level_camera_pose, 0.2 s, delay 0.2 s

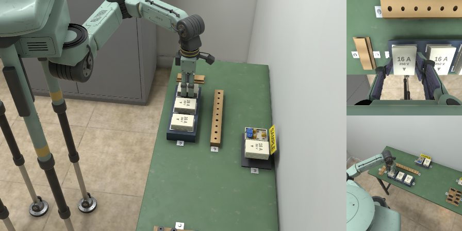R 60 926 1107, 0 100 0, -14 0 -99, 53. Base. Camera 993, 0 70 72, 100 -1 0
R515731527500600500486500401053 B500500500

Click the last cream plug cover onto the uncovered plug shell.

R515733527500600500486500401044
